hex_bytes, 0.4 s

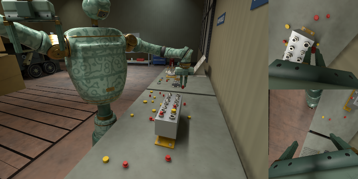R -285 12 434, 0 100 0, 98 0 21, 110. L 323 306 890, -1 100 -2, 99 1 -13, 14. Base. Camera 1395, -1 34 94, 100 4 0

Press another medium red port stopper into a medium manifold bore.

80080080080080080000041D6267DC800800800FFF800800800
